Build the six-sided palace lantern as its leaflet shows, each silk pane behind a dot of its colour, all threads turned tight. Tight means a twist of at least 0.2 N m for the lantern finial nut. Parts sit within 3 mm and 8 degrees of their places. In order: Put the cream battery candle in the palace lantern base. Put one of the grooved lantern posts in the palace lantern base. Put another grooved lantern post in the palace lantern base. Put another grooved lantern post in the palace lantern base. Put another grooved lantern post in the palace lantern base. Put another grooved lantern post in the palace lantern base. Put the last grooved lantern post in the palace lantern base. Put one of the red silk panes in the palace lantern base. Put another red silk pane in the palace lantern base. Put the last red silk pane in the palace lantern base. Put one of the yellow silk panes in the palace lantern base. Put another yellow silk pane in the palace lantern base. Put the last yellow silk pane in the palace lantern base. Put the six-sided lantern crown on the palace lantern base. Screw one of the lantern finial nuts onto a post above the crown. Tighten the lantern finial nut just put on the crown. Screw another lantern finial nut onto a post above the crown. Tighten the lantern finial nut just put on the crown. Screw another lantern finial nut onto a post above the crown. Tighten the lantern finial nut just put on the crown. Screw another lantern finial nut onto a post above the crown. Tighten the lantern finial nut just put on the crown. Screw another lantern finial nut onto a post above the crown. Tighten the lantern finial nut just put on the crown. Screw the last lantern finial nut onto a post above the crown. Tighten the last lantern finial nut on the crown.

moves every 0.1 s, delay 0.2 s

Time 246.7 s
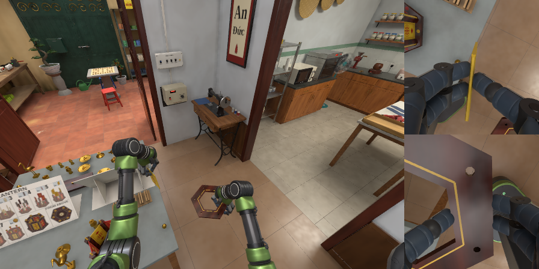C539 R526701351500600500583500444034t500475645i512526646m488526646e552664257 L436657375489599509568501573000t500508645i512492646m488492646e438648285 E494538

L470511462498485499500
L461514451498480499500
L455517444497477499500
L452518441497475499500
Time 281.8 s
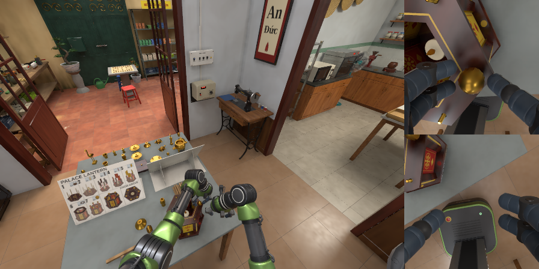C539 R520687337500599517600500502053t500464645i512535646m488534646e553664249 L497715366480598491591522536030t500524646i512477647m488477647e462647283 E494538

L500500500501452499500
hold
L500499499501492500500
hold
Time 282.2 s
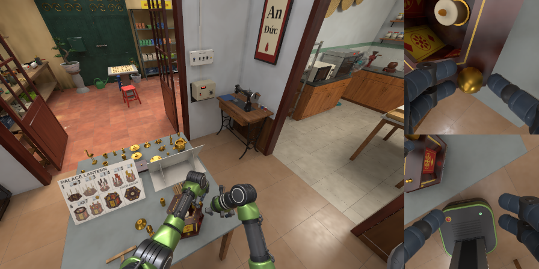C539 R520687337500599517600500502053t500464645i512535646m488534646e553664249 L497715366489598482553521582030t500524646i512477647m488477647e463649281 E494538

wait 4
L499499498
L499500498
hold
hold
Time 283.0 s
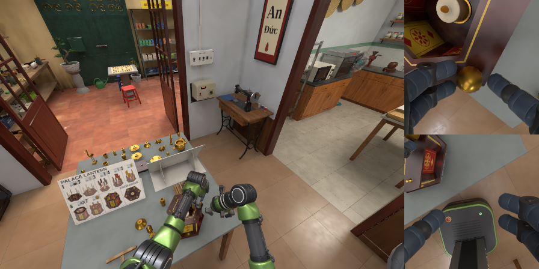C539 R520687337500599517600500502053t500464645i512535646m488534646e553664249 L497715366490598482550520584030t500524646i512477647m488477647e463649281 E494538

hold
L499499499500502500500t500496500i500504500m500504500
L499498499499505501500t500495500i500505500m500505500
L500498499499510501500t500495500i500505500m500505500
L500498499500515500500t500495500i500505500m500505500
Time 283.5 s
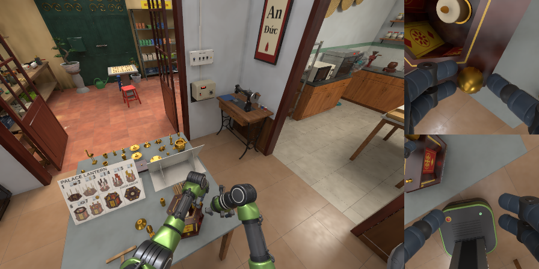C539 R520687337500599517600500502053t500464645i512535646m488534646e553664249 L497715366489598482552521583025t500521646i512480647m488480647e463649281 E494538

L500499498500526500500t500495500i500505500m500505500
L500499498500537500500t500500499i500505500m500501500
L501499497500551500500t500495498i500503499m500504499
L501500497500561499500t500489495i500506497m500508497
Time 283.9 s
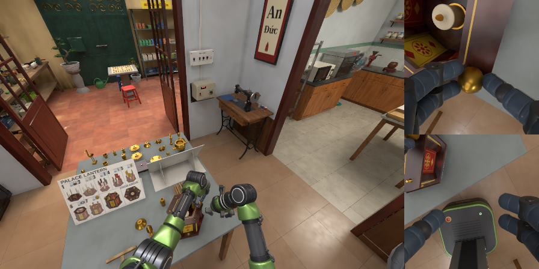C539 R520687337500599517600500502053t500464645i512535646m488534646e553664249 L497715366484598486573522565019t500519646i512484647m488483647e462648282 E494538

L501500496500567499500t500484494i500508496m500511496
L500499496500570499500
L500499495500570499500m500510496
L499499496499571500500
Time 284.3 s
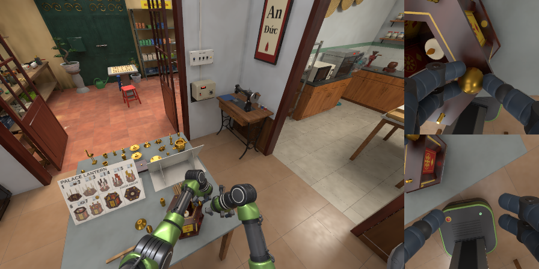C539 R520687337500599517600500502053t500464645i512535646m488534646e553664249 L497715365478598501598522496016t500518645i512486646m488484647e463646284 E494538

L498499496499570500500
L497498496499570500500
L497499497499570500500
L496499497499570500500
